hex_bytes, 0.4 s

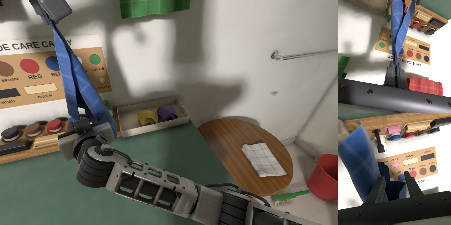R -248 304 355, -54 19 82, -83 0 -55, 44. L -222 38 348, -37 64 67, -87 0 -49, 2. Base. Head -10 37. Camera 1265, 0 60 80, 100 0 0

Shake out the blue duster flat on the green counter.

72A8587C476C7387FD99A800800800800800800F92800800800800800
